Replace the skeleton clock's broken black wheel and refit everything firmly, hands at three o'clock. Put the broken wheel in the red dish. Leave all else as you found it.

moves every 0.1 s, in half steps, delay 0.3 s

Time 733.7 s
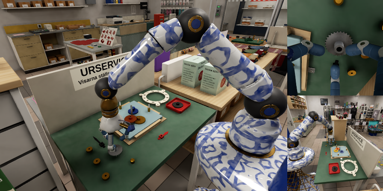C529 R468621369500600500413500451041t500472632i525514632m475514632e535514377

hold
R500508500498498502500t500504500i498499500m502499500
R500518500t500506500i496498500m504498500
R502522502498500500500
R502520500i496498500m504498500
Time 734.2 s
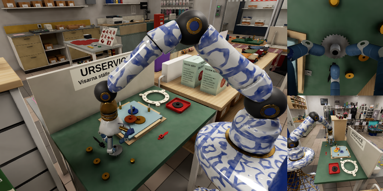C529 R468622367500600500413500451041t500472632i525514632m475514632e534515377

R500512500t500502500i496498500m504498500
Ri496498500m504498500
Rt500503500i496498500m504498500
Rt500503500i496497500m504497500
Rt500503500i496497500m504497500
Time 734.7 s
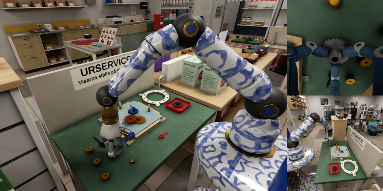C529 R468627367499600499413499451028t500478632i519511632m481511632e532517377

Rt500503500i496497500m504497500
R500498500t500504500i498499500m504498500
Rt500504500i500501500m500501500
R500498502t500499500i498499499m501500499
R500494502t500503497i491495494m508495494
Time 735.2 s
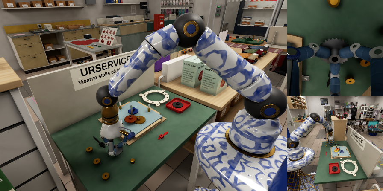C529 R468627367499600499413499451017t500482632i514508633m486508633e532517377

R500484500t500508494i485491489m514491489
R503468504t500511493i485491489m515491489
R505448522
R510434543t500511493i485492489m515492489
R515434565t500512492i484491487m516491487
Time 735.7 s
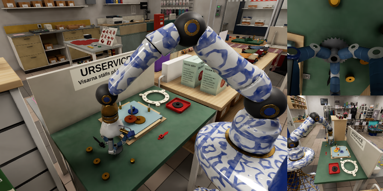C529 R468625368499600499413499451014t500483632i512507632m487507632e533516377

R517440580
R521450590
R521458592
R521464596
R522468598
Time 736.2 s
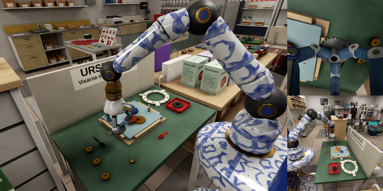C529 R471609383499600499413498451014t500484632i513507632m488507632e542509382

R524474598
R524480598
R523488592
R519494582
R514502561
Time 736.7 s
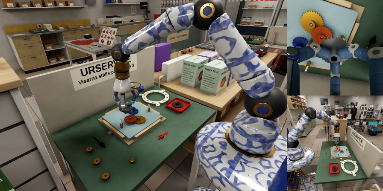C529 R477601409499600499413498451014t500484632i513507632m488507632e549507391

R509508537
R504506518
hold
hold
hold
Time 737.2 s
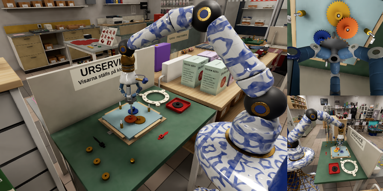C529 R481601425499600499413499451014t500484632i513507632m488507632e551509399

hold
R500508498502500502500
R502516498m515490487
R502516498
R500512500
R500508500
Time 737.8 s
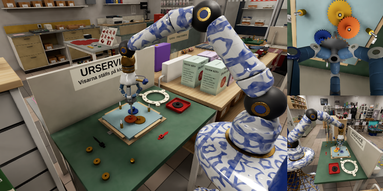C529 R481602425498600500413499451014t500484632i513507632m488507632e551509399

hold
hold
hold
R502512500
R502526500
R500536500
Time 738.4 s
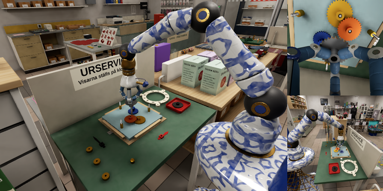C529 R481605425498600500413499451014t500484632i512507632m488507632e550510399

R500538500
R500538500t500512491i485491488
R500538500
R500534500
R502530500
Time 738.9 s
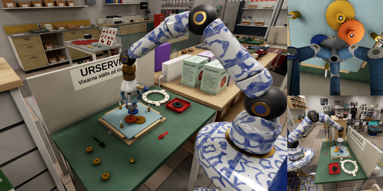C529 R481611425498600500413499451014t500484632i512507632m488507632e549512400

R502520500
R500512500
R500506500
hold
hold
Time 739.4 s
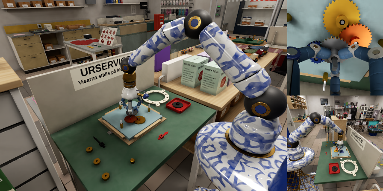C529 R481620425498600500413499451014t500484632i513507632m488507632e546516402

Rt500506496i492495495m508494495
R500500500t500500501i499500500m501500500
Rt500499500i501500500m499500500
Rt500498500i501501500m498501500
Rt500498499i502501499
Rt500497500i502501500m498501500
Rt500492500i509505500m492505500
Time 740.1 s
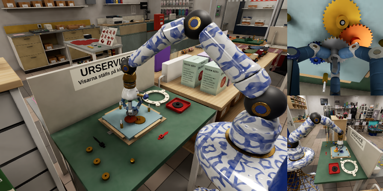C529 R481621425498600500413499451016t500483632i514508633m487508632e546516402

R500496500t500489500i511507500m489507500
R500480500t500492501
R500460500i505503500
R500446500
R502442502500498500500m499500500
R508456511500490500500
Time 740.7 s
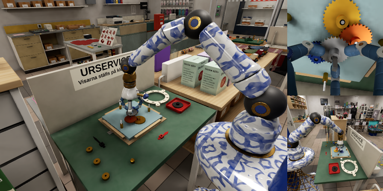C529 R481620425498600500413499451037t500472632i523513632m478513632e546515402

R515476524500482500500
R527492549500474500500
R542500571500468500500
R552508586500464500500
R555514591500464498500
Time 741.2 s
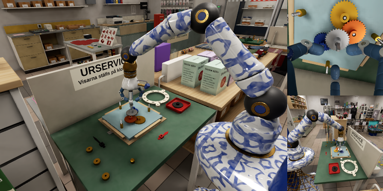C529 R482608428498600500417498445043t500470633i526515632m475515632e551511401

R555520591500466498500
R555522591500466500500
R557526589500466500500
R557532589502466500500
R553536588502468500500
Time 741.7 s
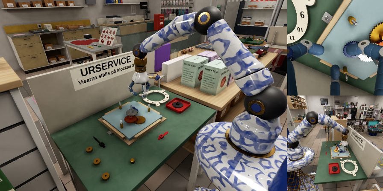C529 R494610447499600500435499424043t500470633i526515632m475515632e559514412

R550540584500466500500
R547548578500466502500
R544554569502468502500
R528550545502476500500
R513540520502484500500
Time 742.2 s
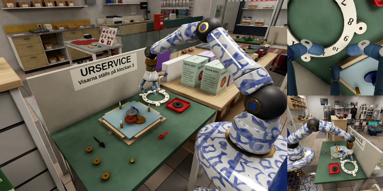C529 R510619474499600499466498406043t500470633i526515632m475515632e566525426

R503522508502492500500
hold
R500500498
R500500498
Rt500498500i502501501m498501501
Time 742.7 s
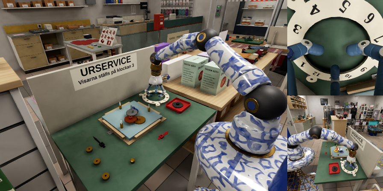C529 R516630484499600499485499401043t500470633i526515632m475515632e568535433

R499502496t500494504i507504507m493504507
R501504494t500489511i511507513m488507513
R501502496t500483513i514508512m486508512
Rt500481509i515509507m485509507
Rt500483503i515509502m485509502
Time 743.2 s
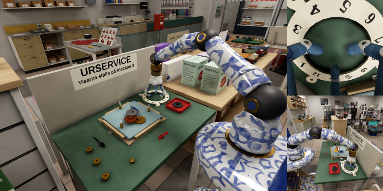C529 R516631484499600499484499401048t500468634i528516634m472516634e568535432

Rt500480500i516509501m484509501
Rt500475498i516509500m484509500
Rt500475498i521511499m479512499
Rt500473497i524514497m476514497
R500504500t500469494i527518495m472518495
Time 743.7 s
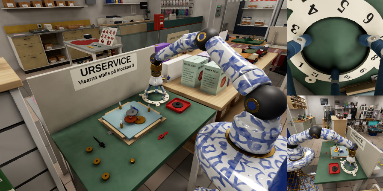C529 R516631483499600499484499401094t500445647i547528647m453528647e568534432

Rt500467492i531520492m469521492
R500504500t500468491i534523490m466523490
R500494500t500467490i537525487m464526487
R500476500t500466488i540527484m461528483
R498446498502502500500t500464487i543528481m458530480
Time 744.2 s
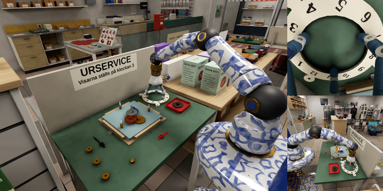C529 R516630483499600499484499401095t500441650i547525650m452524651e568534432

R495426491502506500500t500462486i544530478m456532477
R482422470502512500500t500461486i546531476m453533474
R467428448500516500500t500459486i548532474m450534472
R456440429498518500500t500458486i550532472m450534472
R451452420496518503500t500456485i550532472
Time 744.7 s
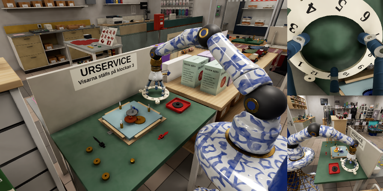C529 R516620482499600499482499402096t500442648i549527651m452526652e569529430

R448464418498518502500
R448470414498518500500t500455485
R447476412496518501500
R445480413496520501500
R445486413496520501500
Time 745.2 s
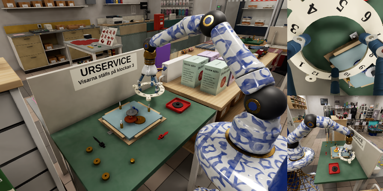C529 R506607466498600499468498405096t500443648i549528650m452527650e566516419

R445490411498518500500
R447496412498520502500
R450502418496520503500i549532473e477496477
R463512436496518501500e478504487
R476522459498514500500
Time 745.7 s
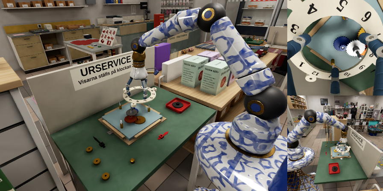C529 R490602440497600497450496413096t500443648i549528650m452528650e559511408

R487528480
R497528492500502500500
R500518500
hold
hold
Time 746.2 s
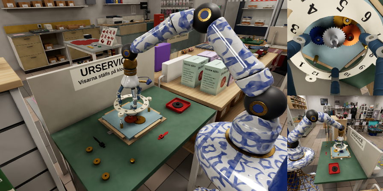C529 R481606425496600496438494422096t500444648i549528650m452528650e553511404

hold
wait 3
R500504502498502500500i549533473
R500512502
R500514502
R500510500
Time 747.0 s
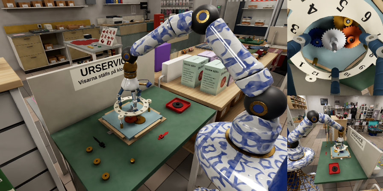C529 R481609425496600496438494422096t500444648i549528650m452528650e553512405

R500508500
R500508500
hold
R502500500
hold
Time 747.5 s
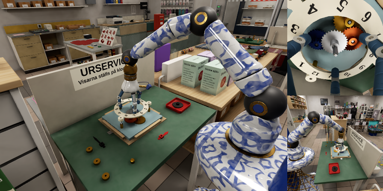C529 R481612426496600495437494422096t500444648i549528651m452528650e552514406

hold
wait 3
R500512498
R500526498
R500526500
R502516502
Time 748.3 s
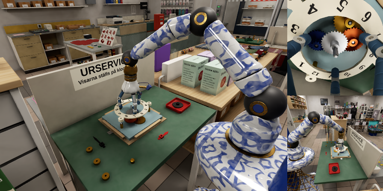C529 R481613426496600495437494422096t500444648i549528651m452528650e552514406

R502506500
hold
R500500500
hold
hold
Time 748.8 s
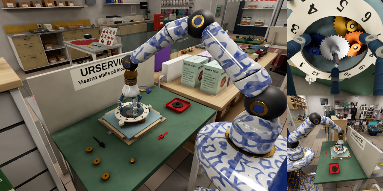C529 R481618425496600495437494422096t500444647i549528651m452528650e550516407

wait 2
R500498500t500467492i535524484m465522485
R500496500t500495499i513509495m487508495
Rt500504499i504503496m497502497
R500494500t500506499i499499497m504498498
R500480500t500508500i495496498m507495499
R500462500t500508500i492494499m509494499
R500444500t500510495i490494500m510494496
